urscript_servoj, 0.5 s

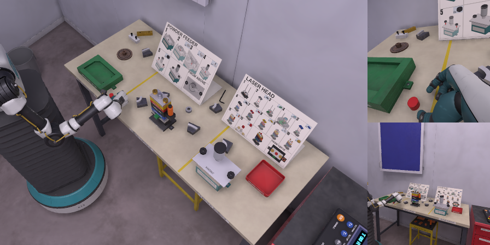R joints 11 13 101 61 -77 8, 472 -117 40, -20 72 -67, 96 27 0, 22, tips 15 21 124, 15 73 125, 6 43 74, -10 40 66, -21 39 60. Torso joints 390. Base. Camera 271 -1307 1503, 26 48 -84, 88 -48 0
servoj([0.1930, 0.2289, 1.7700, 1.0621, -1.3388, 0.1381])
rq_move(197)
set_thumb([0.015, 0.021, 0.124])
set_index([0.015, 0.073, 0.125])
set_middle([0.006, 0.043, 0.074])
set_ring([-0.010, 0.040, 0.066])
set_little([-0.021, 0.039, 0.060])
set_torso([0.390])
set_base([0.000, 0.000, 0.0000])

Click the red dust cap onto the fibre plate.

servoj([0.1544, 0.1183, 1.7593, 0.9648, -1.3253, 0.0865])
rq_move(198)
set_thumb([0.014, 0.021, 0.124])
set_index([0.016, 0.072, 0.125])
set_middle([0.006, 0.043, 0.075])
set_base([0.000, 0.000, -0.0001])
